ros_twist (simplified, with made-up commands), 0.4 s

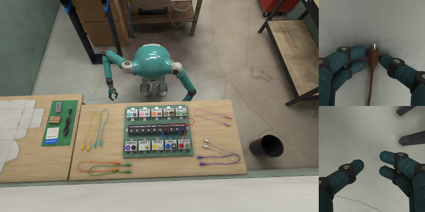R 279 -471 335, 45 0 -89, 59 -75 30, 21, tips 0 -20 146, 12 19 147, -12 18 146. L 418 265 16, 0 0 -100, -90 44 0, 18, tips 0 19 145, 12 -17 146, -12 -16 146. Base. Camera 1056 42 1951, -38 1 -93, 4 100 -1

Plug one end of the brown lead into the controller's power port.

right_twist: {linear: {x: 0.000, y: 0.000, z: 0.000}, angular: {x: 0.00, y: 0.00, z: 0.00}}
right_gripper: {position: 0.021}
right_thumb: {thumb_x: 0.000, thumb_y: 0.000, thumb_z: 0.000}
right_index: {index_x: 0.000, index_y: 0.000, index_z: 0.000}
right_middle: {middle_x: 0.000, middle_y: 0.000, middle_z: 0.000}
left_twist: {linear: {x: -0.002, y: -0.001, z: -0.001}, angular: {x: -0.01, y: 0.00, z: -0.01}}
left_gripper: {position: 0.001}
left_thumb: {thumb_x: 0.000, thumb_y: -0.017, thumb_z: 0.001}
left_index: {index_x: 0.000, index_y: 0.019, index_z: -0.001}
left_middle: {middle_x: 0.000, middle_y: 0.018, middle_z: 0.000}
cmd_vel: {linear: {x: 0.000, y: 0.000}, angular: {z: 0.000}}
